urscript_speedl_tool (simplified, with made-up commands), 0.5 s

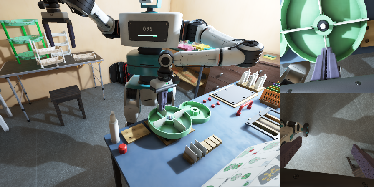R -446 175 856, 0 100 0, -98 0 21, 128. L 111 438 603, 0 100 0, -85 0 -53, 2. Base. Camera 517, 0 50 86, 100 0 0

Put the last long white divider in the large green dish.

right: speedl(in_tool([0.000, 0.000, 0.000, 0.00, 0.00, 0.00]), a=5)
right: rq_move(0)
left: speedl(in_tool([0.000, 0.000, 0.010, 0.00, 0.00, 0.00]), a=5)
left: rq_move(255)
set_base([0.000, 0.000, 0.000])
